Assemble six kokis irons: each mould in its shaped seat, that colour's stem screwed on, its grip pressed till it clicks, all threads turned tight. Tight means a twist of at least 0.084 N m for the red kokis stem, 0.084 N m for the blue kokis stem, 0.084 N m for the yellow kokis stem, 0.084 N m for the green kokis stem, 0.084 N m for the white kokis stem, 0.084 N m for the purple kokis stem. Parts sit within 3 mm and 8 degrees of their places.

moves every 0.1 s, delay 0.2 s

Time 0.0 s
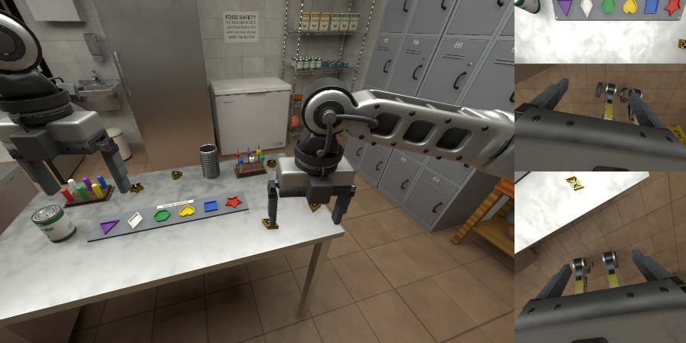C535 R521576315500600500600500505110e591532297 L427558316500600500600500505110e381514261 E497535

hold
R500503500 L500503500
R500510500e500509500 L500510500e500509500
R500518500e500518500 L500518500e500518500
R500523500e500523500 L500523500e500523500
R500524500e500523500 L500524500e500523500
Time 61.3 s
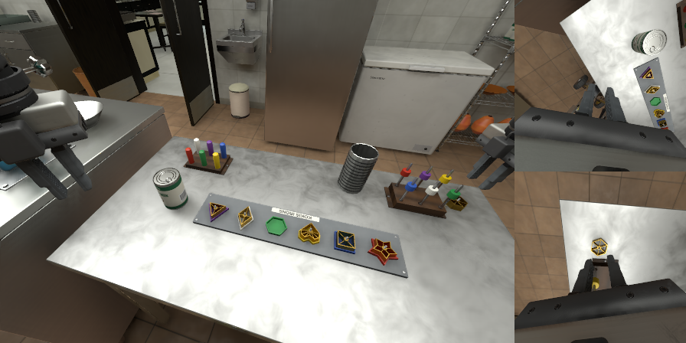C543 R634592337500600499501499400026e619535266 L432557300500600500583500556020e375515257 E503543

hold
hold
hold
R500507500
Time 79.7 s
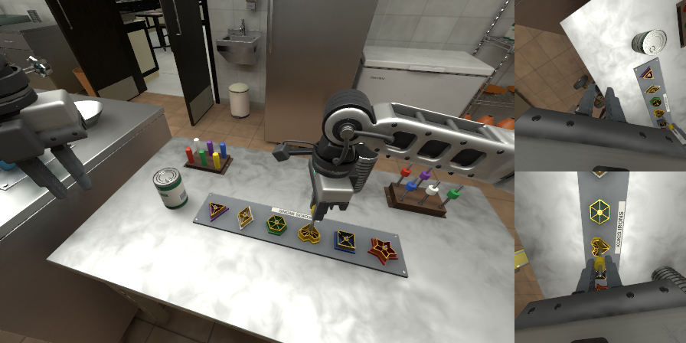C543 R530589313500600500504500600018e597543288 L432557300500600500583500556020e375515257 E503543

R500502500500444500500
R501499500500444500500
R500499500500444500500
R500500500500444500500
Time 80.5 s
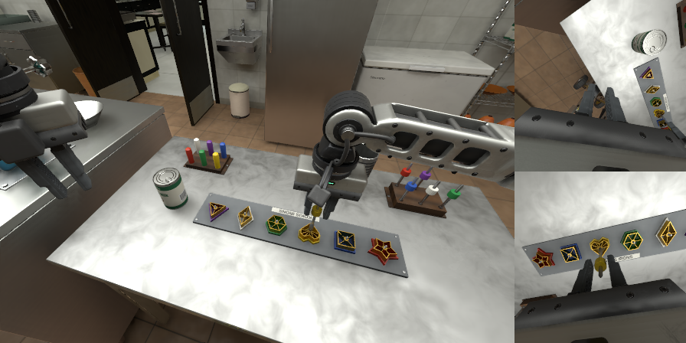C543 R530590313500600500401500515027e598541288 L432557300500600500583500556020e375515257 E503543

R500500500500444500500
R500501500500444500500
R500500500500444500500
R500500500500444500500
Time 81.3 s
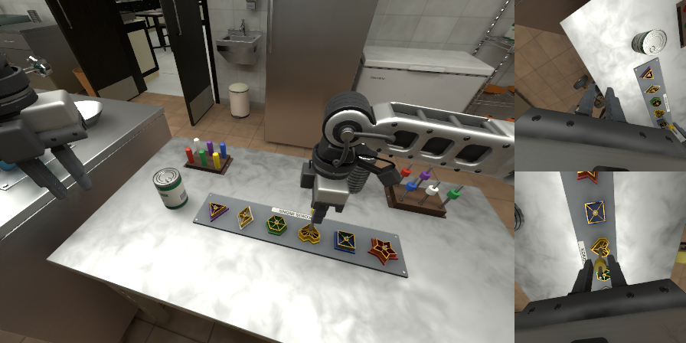C543 R530590313500600500494500400027e598539288 L432557300500600500583500556020e375515257 E503543

R500500500500444500500
R500500500500444500500
R500500500500444500500
R500500500500444500500
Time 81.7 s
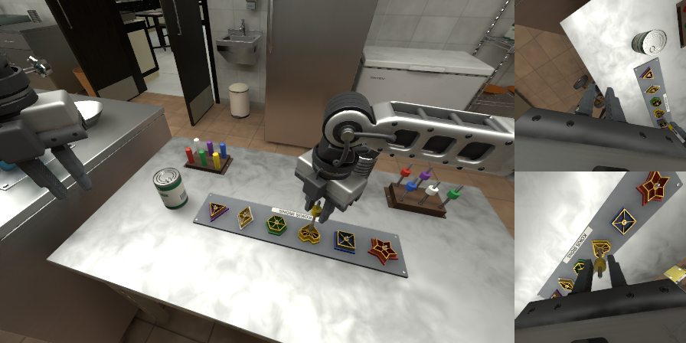C543 R530590313500600500569500428027e598538288 L432557300500600500583500556020e375515257 E503543

R500500500500444500500
R500500500500444500500
R500500500500444500500
R500500500500444499500
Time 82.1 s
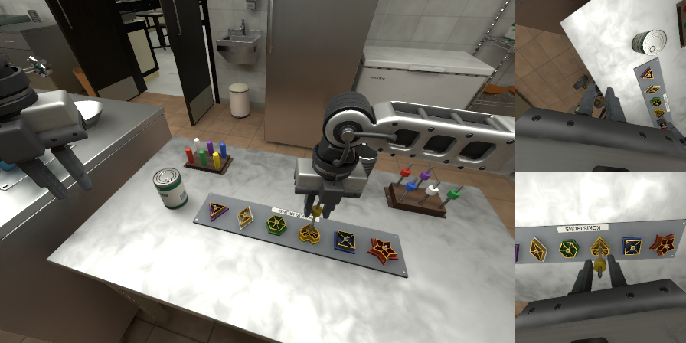C543 R530590313500600500600500502027e598537288 L432557300500600500583500556020e375515257 E503543

R500500500500444499500
R500500500500447500488
R500500500500465500500e501495500
R500500500500488500500
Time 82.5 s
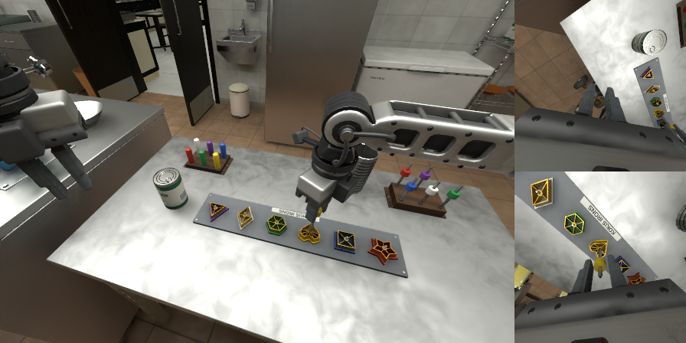C543 R530590313500600500567500575026e598537289 L432557300500600500583500556020e375515257 E503543

R500500500500519500500
R500500500500543500495
R500500500500555500500
R500500500500557500500
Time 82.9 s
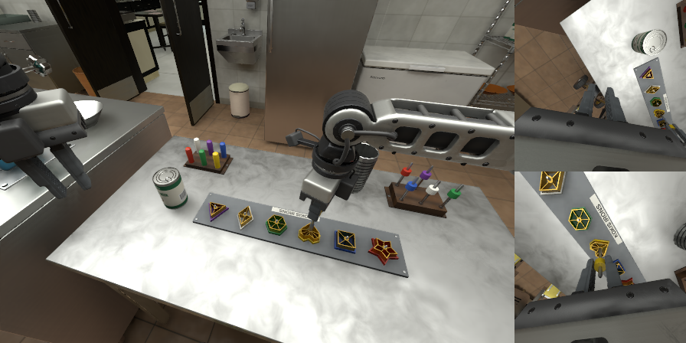C543 R530590313500600500566500575019e598535289 L432557300500600500583500556020e375515257 E503543

R500500500500556500500
R500500500500556500500
R500500500500557500500
R500500500500557500500
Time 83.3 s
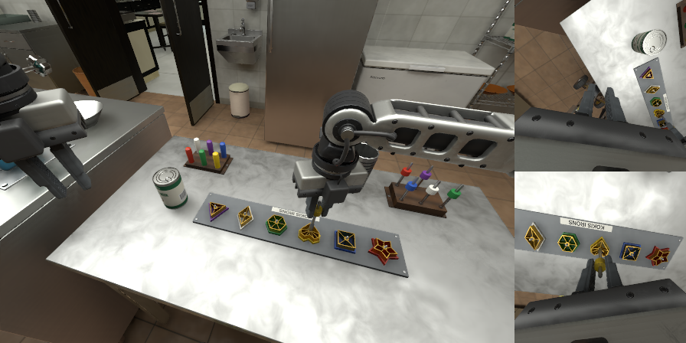C543 R530590313500600500600500502019e598536289 L432557300500600500583500556020e375515257 E503543

R500500500500556500500
R500500500500556500500e500499500
R500500500500557500500
R500500500500557500500
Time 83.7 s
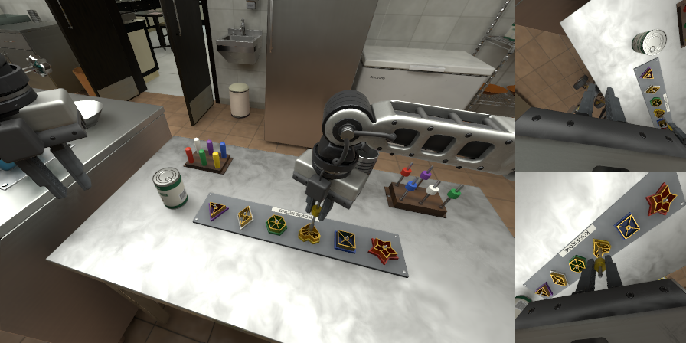C543 R530590313500600500569500427019e598538289 L432557300500600500583500556020e375515257 E503543

R500500500500557500500
R500500500500557500500
R500500500500556500500
R500500500500556500500
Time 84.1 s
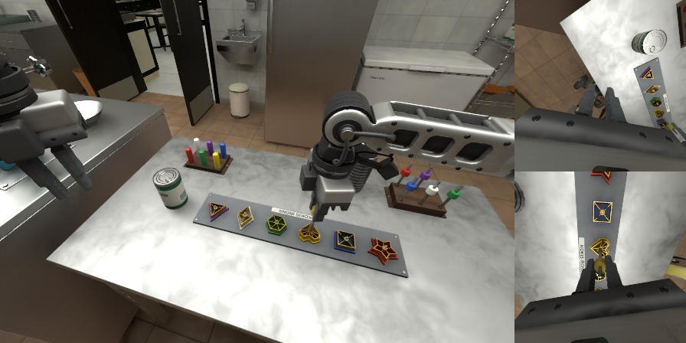C543 R530590313500600500491500400019e598538288 L432557300500600500583500556020e375515257 E503543

R500500500500557500500
R500501500500557500500
R500501500500557500500
R500501500500556500500e500500500
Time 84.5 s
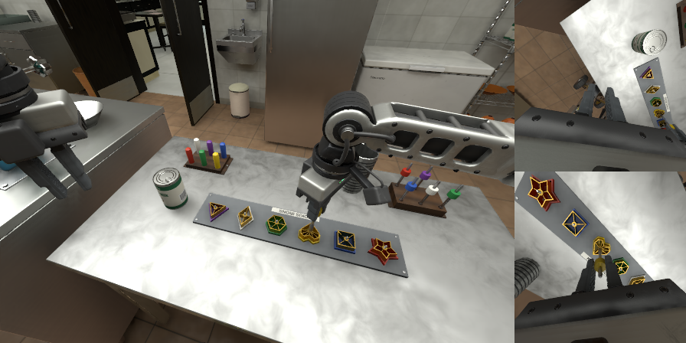C543 R530590313500600500420499439019e598540288 L432557300500600500583500556020e375515257 E503543

R500501500500556500500
R500501500500557500500
R500501500500557500500
R500501500500557500500
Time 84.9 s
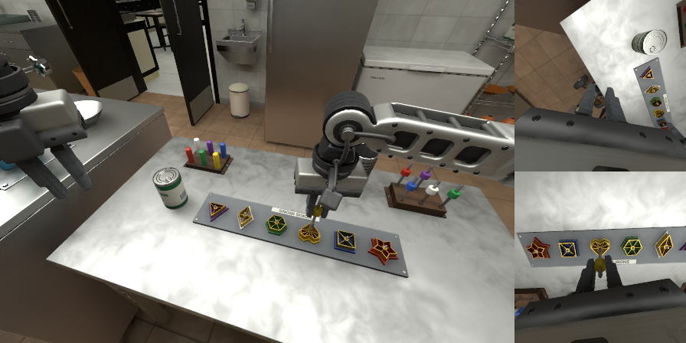C543 R530590313500600500402500518019e598540288 L432557300500600500583500556020e375515257 E503543

R500501500500556500500
R500501500500556500500
R500501500500557500500
R500501500500553500500
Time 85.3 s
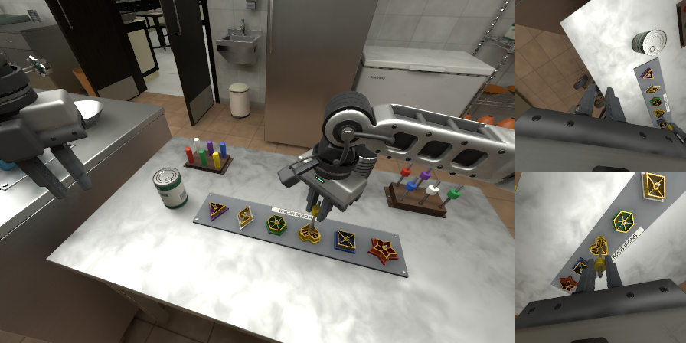C543 R530590313500600500447500585019e597542288 L432557300500600500583500556020e375515257 E503543

R500501500500533500500
R500501500500513500500
hold
hold
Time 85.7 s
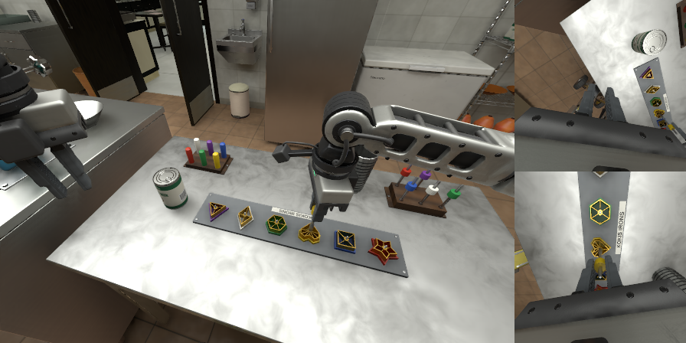C543 R530590313500600500505500600019e597544288 L432557300500600500583500556020e375515257 E503543

R500501500500476500510e501495500
R500501500500453500508
R501500500500444500500
R501500500500444500500
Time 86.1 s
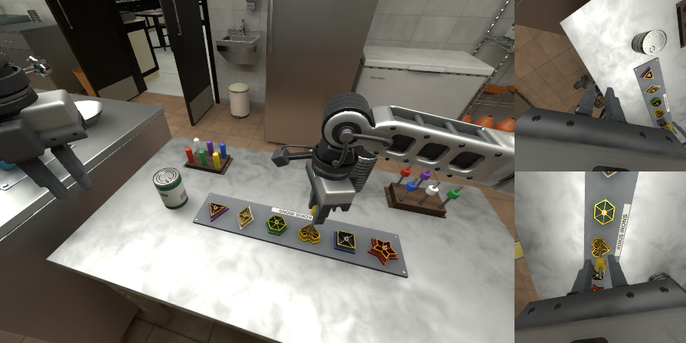C543 R530591313500600500484500599029e597544288 L432557300500600500583500555020e375515257 E503543

R500499500500444500500
R499499500500443500500
R499500500500443500500
R500500500500444500500
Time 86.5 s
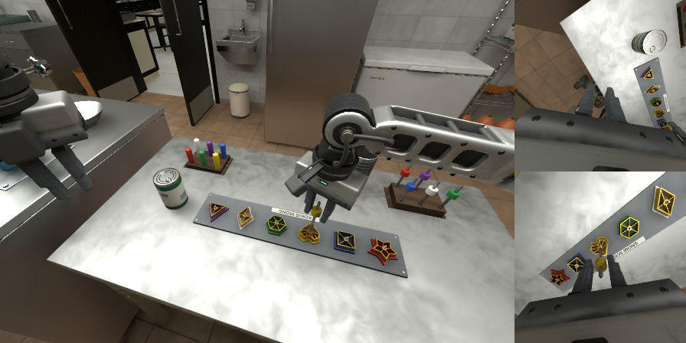C543 R530591313500600500416500555027e598542288 L432557300500600500583500556020e375515257 E503543

R500500500500444500500
R500500500500444500500
R500500500500444500500
R500500500500443500500
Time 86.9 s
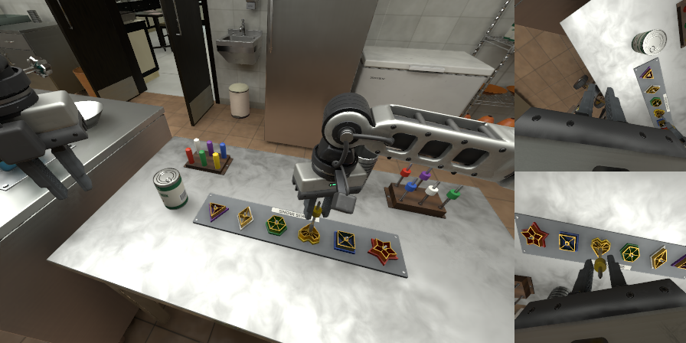C543 R530591313500600500403500475027e597541288 L432557300500600500583500556020e375515257 E503543

R500500500500443500500e502494500
R500500500500444500500
R500500500500444500500
R500500500500444500500
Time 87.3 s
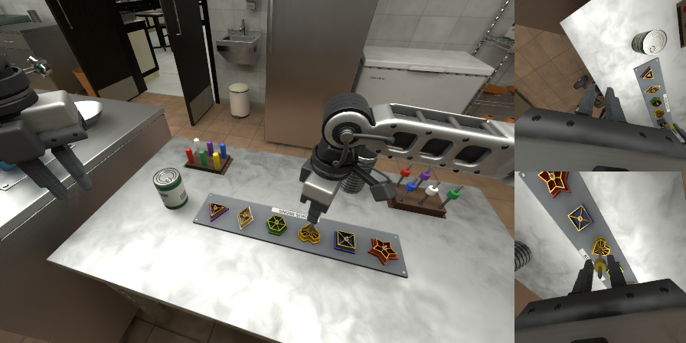C543 R530590313500600500453500412027e598539288 L432557300500600500583500556020e375515257 E503543

R500500500500444500500
R500500500500444500500
R500500500500443500500
R500500500500443500500
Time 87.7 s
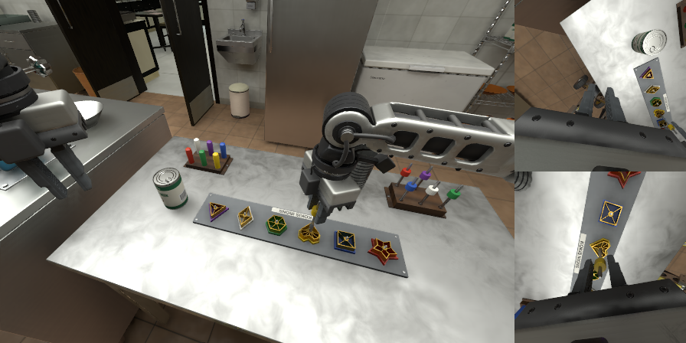C543 R530590313500600500533500406027e598538288 L432557300500600500583500556020e375515257 E503543

R500500500500444500500
R500500500500444500500
R500500500500444500500
R500500500500444500500e499493501
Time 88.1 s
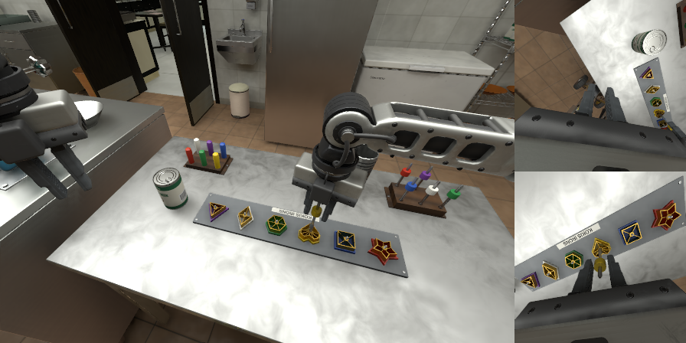C543 R530590313500600500592500461027e598538288 L432557300500600500583500556020e375515257 E503543

R500500500500444499500
R500500501500443499500
R500500500500443500500
R500500500500447500489
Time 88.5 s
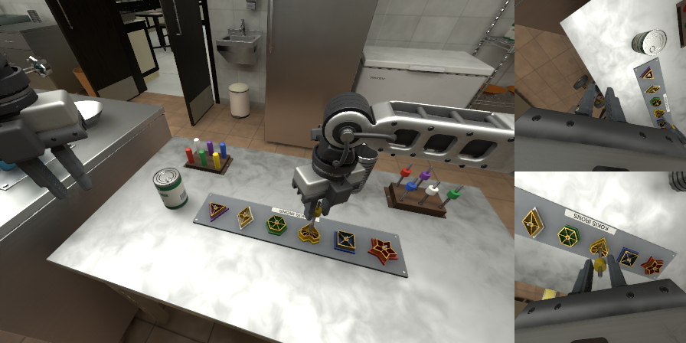C543 R530590313500600500591500542027e598536289 L432557300500600500583500556020e375515257 E503543

R500500500500465500500
R500500500500489500500
R500500500500519500500
R500500500500543500500
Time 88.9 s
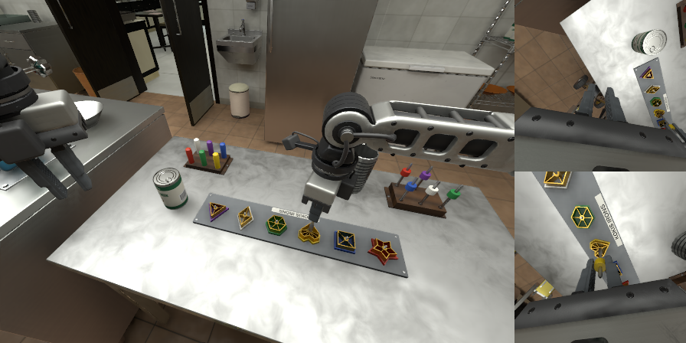C543 R530590313500600500549500587019e598535289 L432557300500600500583500556020e375515257 E503543

R500500500500555500495
R500500500500557500500
R500500500500556500500
R500500500500556500500
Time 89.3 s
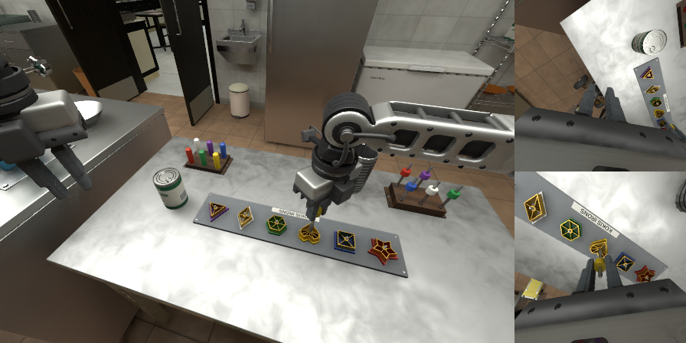C543 R530590313500600500591500542019e598536289 L432557300500600500583500556020e375515257 E503543

R500500500500557500500e500500500
R500500500500557500500
R500500500500557500500
R500500500500557500500
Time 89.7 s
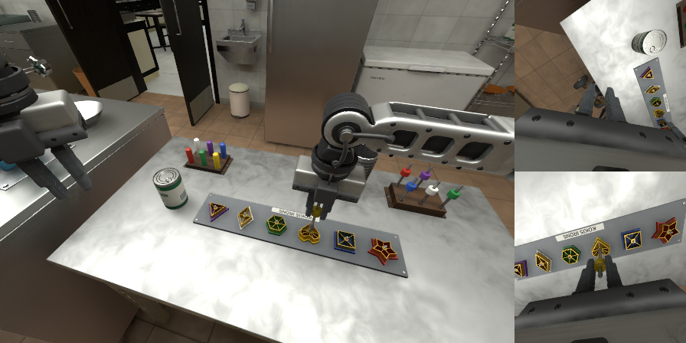C543 R530591313500600500592500461019e598537289 L432557300500600500583500556020e375515257 E503543

R500500500500556500500
R500500500500556500500
R500500500500557500500
R500500500501557500500e500499500
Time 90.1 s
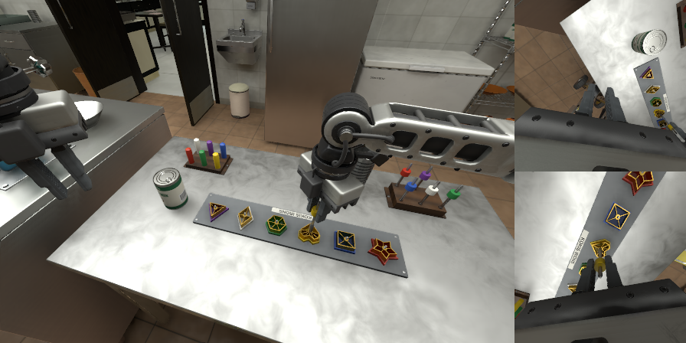C543 R530591313500600500533500406019e598538289 L432557300500600500583500556020e375515257 E503543

R500500500501557500500
R501500500500557500500
R501500500500556500500
R500500500500556500500
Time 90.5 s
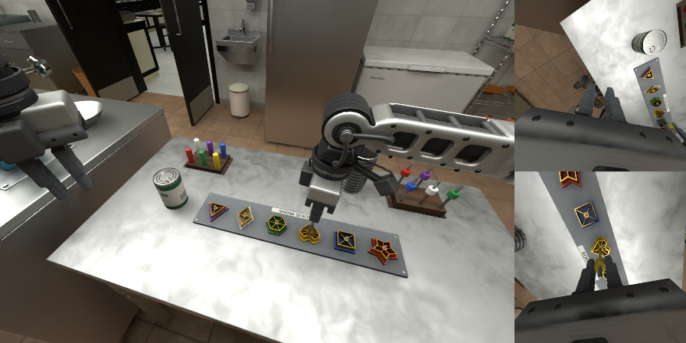C543 R530591313500600500452500412019e598539288 L432557300500600500583500556020e375515257 E503543

R500500500500557500500
R500500500500557500500
R500500500500557500500
R500501500500557500500
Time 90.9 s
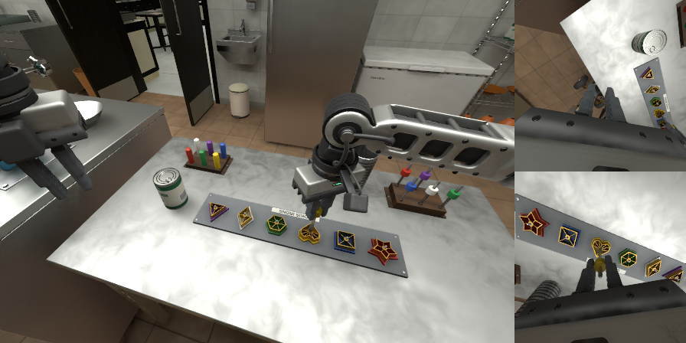C543 R530591313500600500403500477019e598541288 L432557300500600500583500556020e375515257 E503543

R500501500500557500500e498499501
R500501500500557500500
R500501500500558500500
R500501500500558500500
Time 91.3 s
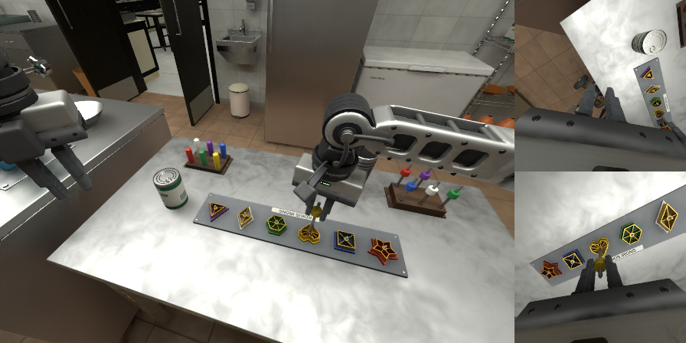C543 R530591313500600500417500556019e598542288 L432557300500600500583500556020e375515257 E503543

R500500500500558500500
R500500500500554500500
R500500500500535500500
R500501500500514500500
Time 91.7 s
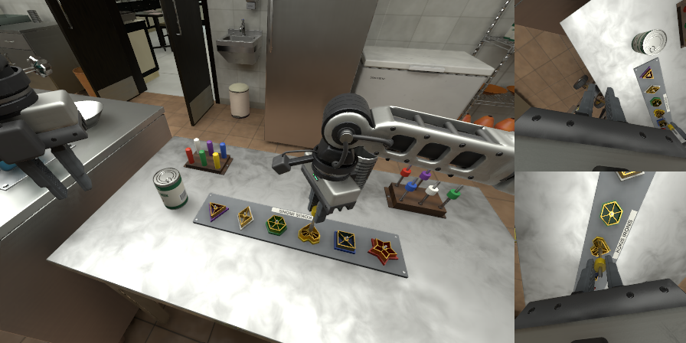C543 R530591313500600500485500599019e597543288 L432557300500600500583500556020e375515257 E503543

hold
hold
R500501500500501500510
hold
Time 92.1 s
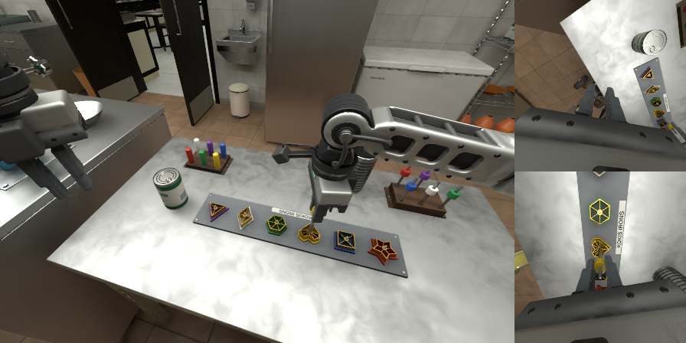C543 R530591313500600500505500600019e597544288 L432557300500600500583500556020e375515257 E503543

R500500500
hold
R500495500
R500486500
R500474500
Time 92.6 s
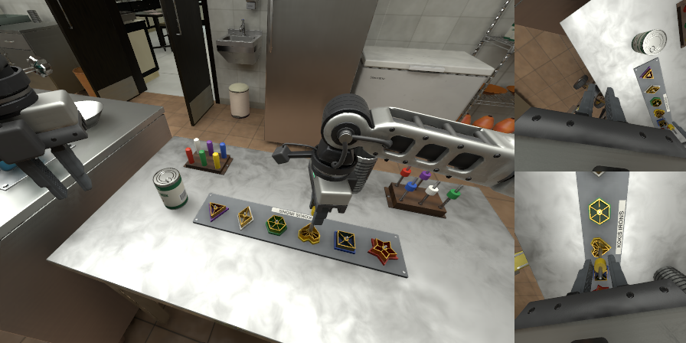C543 R530591313500600500506500600029e597544288 L432557300500600500583500556020e375515257 E503543

R500462500e499479504
R504455502500494500506e503464502
R512453504500483500500e507454496
R524462509499471500500e515463488
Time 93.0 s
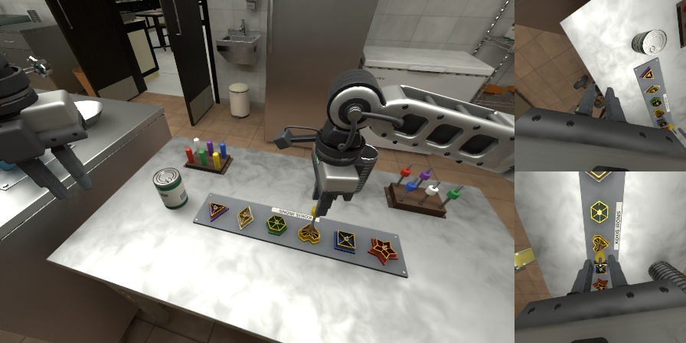C543 R530581313500600500506500600029e597539289 L432557300500600500583500556020e375515257 E503543

R538478514499460500500
R547495516499455500500
R549505517500453500500
R549511518501453500500
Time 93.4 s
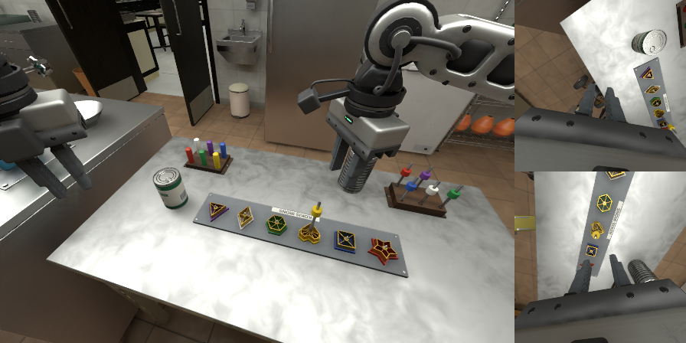C543 R540565316500600500467500594035e603525285 L432557300500600500583500556020e375515257 E503543

R549514518500453500500
R549514517500452500500
R549514517500452500500
R548514517501452500500
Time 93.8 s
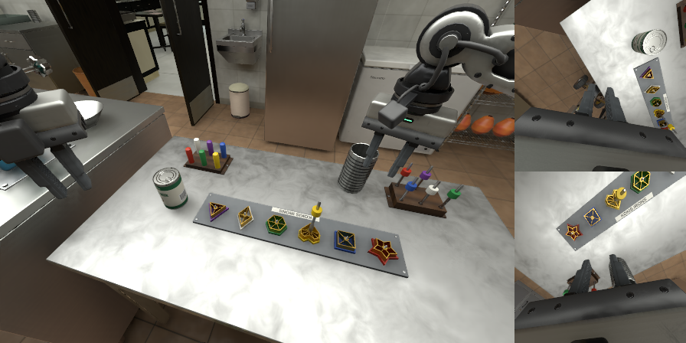C543 R561568324500600500415500552035e612529276 L432557300500600500583500556020e375515257 E503543

R547514517501453499500
R543514516501453499500e506500492
R536514513500452500500
R526513509500456500500
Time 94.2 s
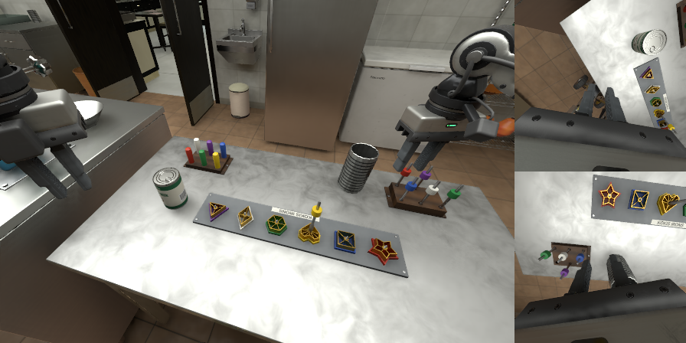C543 R582574331500600500401500485035e617532270 L432557300500600500583500556020e375515257 E503543

R515514505500464500500
R506510502501476499500
R501505501501489499500
R500501500500497500500
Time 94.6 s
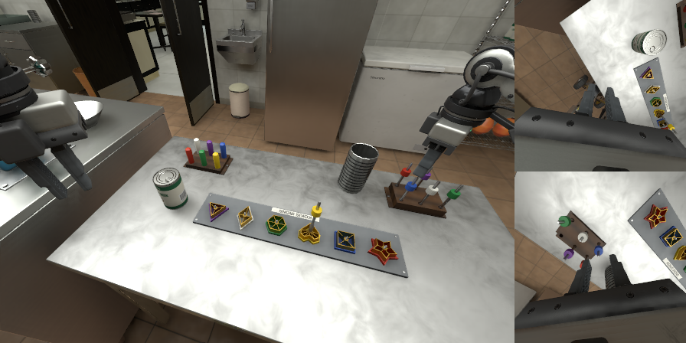C543 R593580336500600499428499430035e618533268 L432557300500600500583500556020e375515257 E503543

hold
hold
R500508500
R500516500
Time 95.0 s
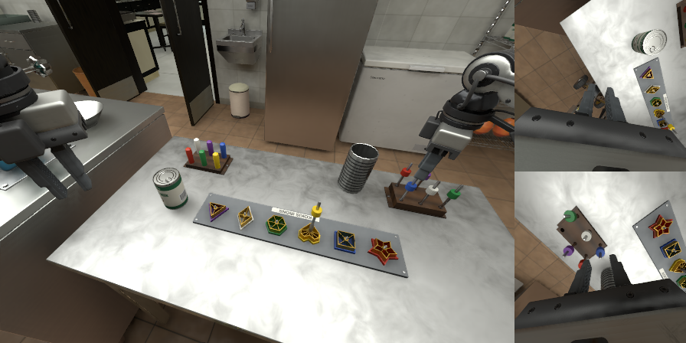C543 R594582336500600500436500423035e618533268 L432557300500600500583500556020e375515257 E503543

R500521499
R500522499
R500519500
R500515500
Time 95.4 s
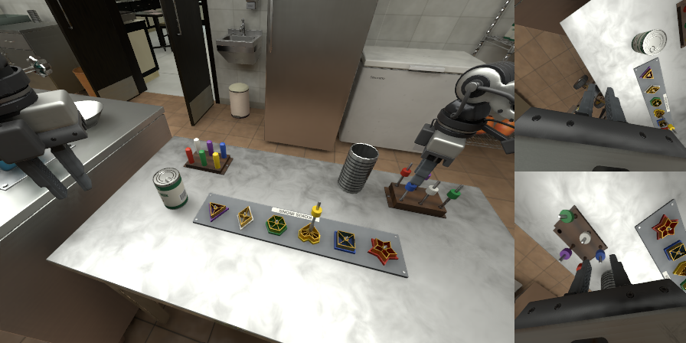C543 R594587336500600500436500424035e618535268 L432557300500600500583500556020e375515257 E503543

R499511500
R500508500
hold
hold
